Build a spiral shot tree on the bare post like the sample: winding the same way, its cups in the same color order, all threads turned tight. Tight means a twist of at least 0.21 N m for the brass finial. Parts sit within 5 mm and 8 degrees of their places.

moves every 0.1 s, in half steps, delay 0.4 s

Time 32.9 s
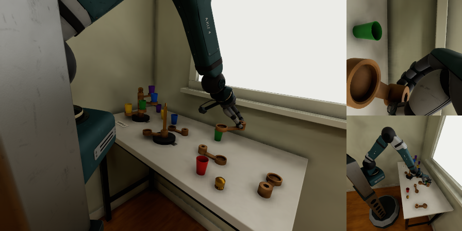C519 R567556403563576483526499597028t515523624i520566625m504566625e490442355

R401454530498480501500
R400454531498480501500
R400456531501480502500
R400460531501480502500
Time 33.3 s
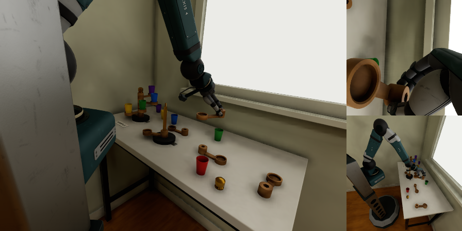C519 R547546409564576491514499599028t515523624i520566625m504566625e476432352

R398466532500478500500
R395480535500476500500
R394494533498474501500
R400510531498476501500
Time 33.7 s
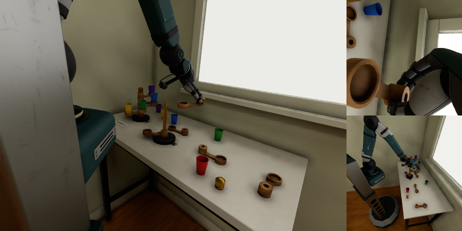C519 R526537415565576500500500600028t515524624i520566625m504566625e462425346

R410522528501478502500t500520495
R432528524501484502500
R454526516498488501500
R476516509
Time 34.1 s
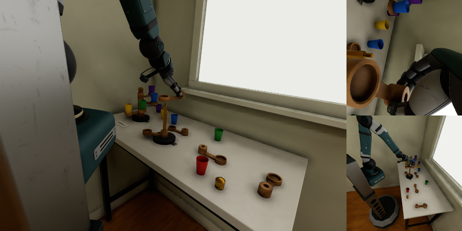C519 R505533421564576511482500598028t515524624i520566625m504566625e452421341

R490506503
R496502501501500502500
hold
hold
